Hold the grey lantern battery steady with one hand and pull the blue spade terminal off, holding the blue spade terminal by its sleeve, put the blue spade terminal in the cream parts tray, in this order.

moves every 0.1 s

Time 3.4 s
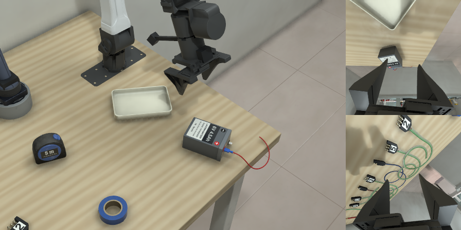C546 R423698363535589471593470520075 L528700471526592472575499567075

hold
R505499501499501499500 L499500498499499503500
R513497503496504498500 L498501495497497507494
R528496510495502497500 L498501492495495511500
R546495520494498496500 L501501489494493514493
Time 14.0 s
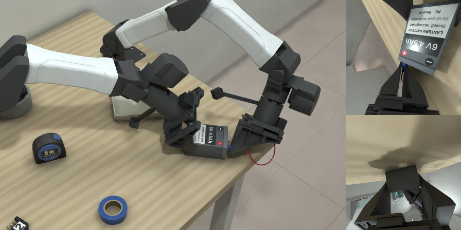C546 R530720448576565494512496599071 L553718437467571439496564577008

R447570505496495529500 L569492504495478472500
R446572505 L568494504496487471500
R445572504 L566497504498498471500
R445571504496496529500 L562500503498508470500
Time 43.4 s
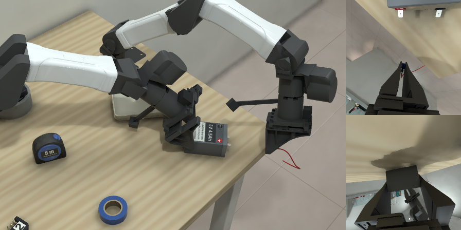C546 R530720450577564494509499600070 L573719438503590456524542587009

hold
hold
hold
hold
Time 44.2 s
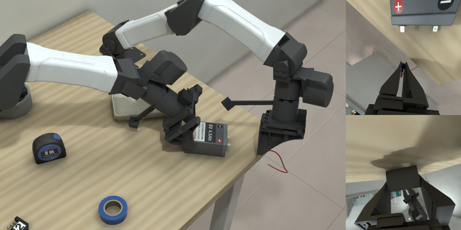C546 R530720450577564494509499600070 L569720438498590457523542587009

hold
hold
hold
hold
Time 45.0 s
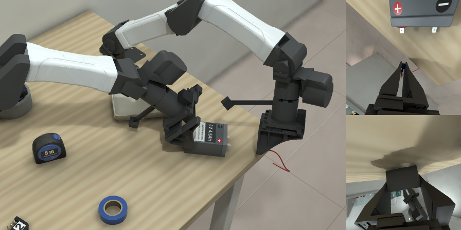C546 R530720450577564493509499600070 L569720438497590457524542587009

R497500503500499503510 L480443507497513497500
R498498504500499502500 L481431505495515494500
L483425502493516492500
L485423500491516488500
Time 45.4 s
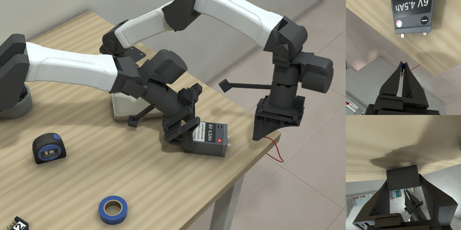C546 R530719449576564493509500600075 L565707440495590457534542584009

R498500505 L486424498490516485500
R495495506501499499500 L484433499489514483500
R488489508501500499500 L479443501489512482500
R470488507501500504500 L463458509491510485500
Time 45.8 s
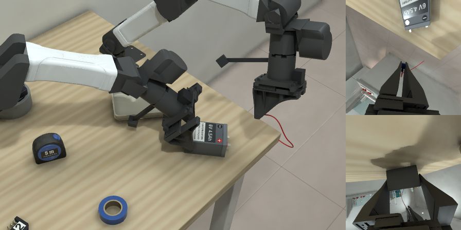C546 R529720449576565493509500600075 L562690441502586450549543576009

R452483505500501510500 L447474519493508489500
R442470496501503514500 L437485525495507492500
R438458485502504517500 L434492530496506493500
R444445475504505517500 L434494531497505494500
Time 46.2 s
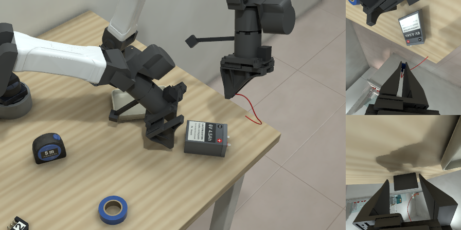C546 R516718449568573492510502600075 L544685450503585448556542572009

R450438471505505516500 L435496531
R459441469505505513500 L434498531498503495500
R469445471505505509500 L433500532500502496500
R477454479504504505500 L433501533500502497500
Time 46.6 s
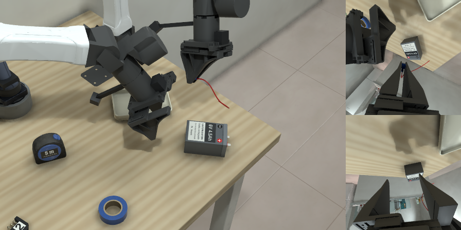C546 R506703441559580491514500599075 L522684460503584446560542568009

R482465488504503503500 L433501534501501498500
R488475495 L432503536
L431506536503499500500
L437513531501498499500
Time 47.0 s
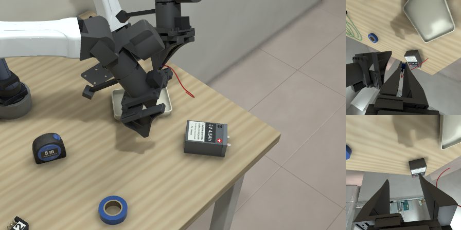C546 R502697437556583491516500599075 L502683469505583444564541565009

L448521525499498498500
R498486500 L462537521501497500500
L475548518503497502500
L487547512505496502500
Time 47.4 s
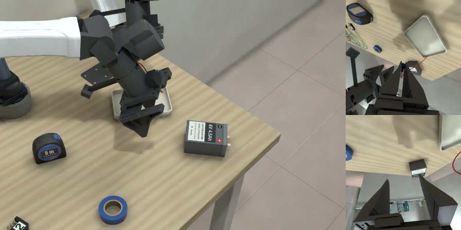C546 R502697437555583491516500599075 L487691477504583444566540563009

L494538507504497502500
L499522502
hold
hold
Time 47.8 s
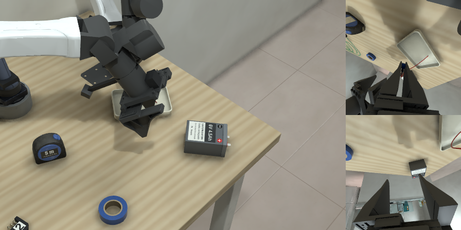C546 R502697437555583492516500599075 L484700480502585448563539567009

L503502497
hold
L502503499500499499500
hold
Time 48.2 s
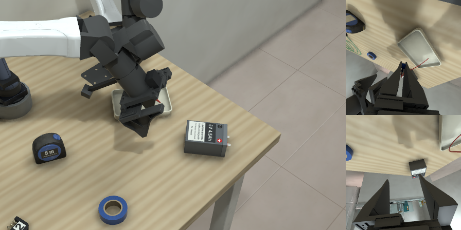C546 R502697437555583492516500599075 L485700479503585447564540566009

hold
L501503499
L502505497
L506512490499498499500
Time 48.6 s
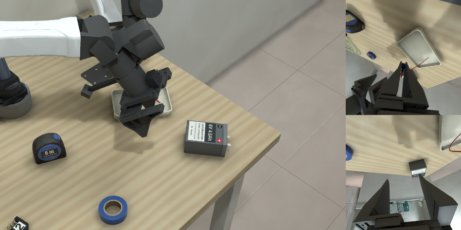C546 R502697437555583492516500599075 L485700479503585447564539566009

L507523485
L503539487501500500500
L498550492503502502500
L496552499504502503500
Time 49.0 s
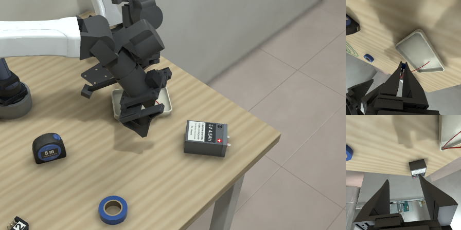C546 R502697437555583492516500599075 L485709477501586449563539567009

L497546504503502504500
L498535505502501503500
L498524503500501502500
L499514500
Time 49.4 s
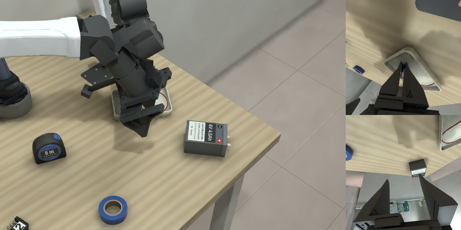C546 R502697437555583492516500599075 L483722480497589455562537569009

hold
hold
hold
hold
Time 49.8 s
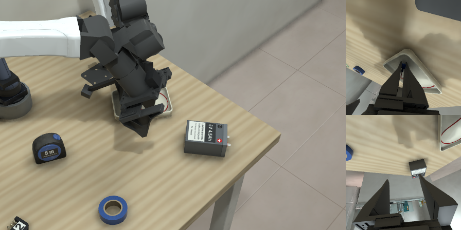C546 R502697437555583492516500599075 L483722480497588454562538568009

L499505501499501501513
hold
L500506503501500500500
hold
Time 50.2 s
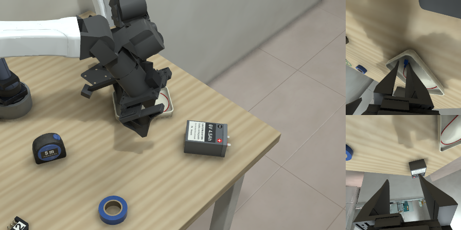C546 R502697437555583492516500599075 L483722479496587451562540567022

L498503509503500500500
L490491521507502503500
L484476531510503505509
L483458533509504505500
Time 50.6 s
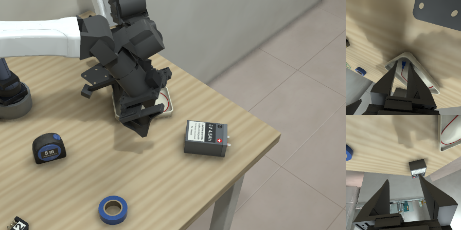C546 R502697437555583492516500599075 L481721482494589454562539568029

L488442525504503502517
L496435516499501499500
L499439512497500498504
L502453508498499500500
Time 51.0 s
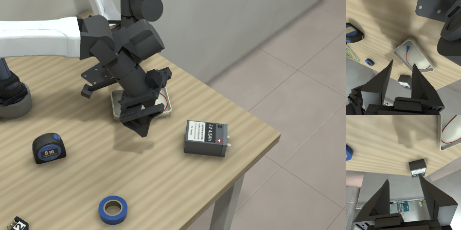C546 R502697437555583492516500599075 L482701485498588452564538567050

L502467506500499501500
L499482505
hold
hold
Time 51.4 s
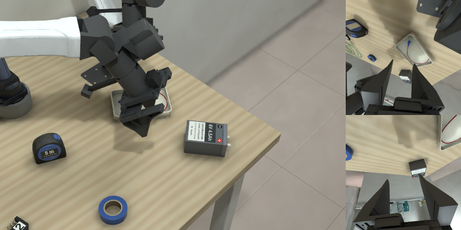C546 R502697437555583492516500599075 L483695486498588452563538568050

hold
hold
hold
hold
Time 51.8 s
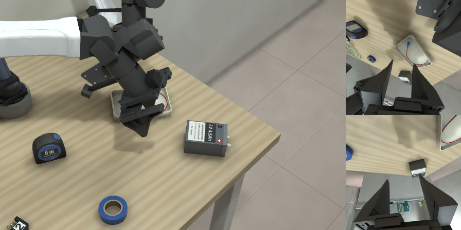C546 R502697437555583492516500599075 L482695486497588453563538568050

hold
hold
hold
hold
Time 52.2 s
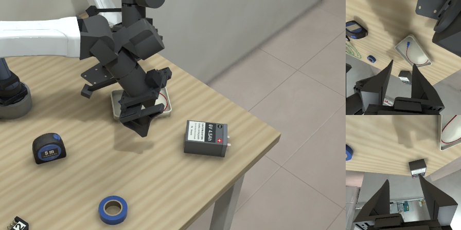C546 R502697437555583492516500599075 L482695486497588453563538568050

done
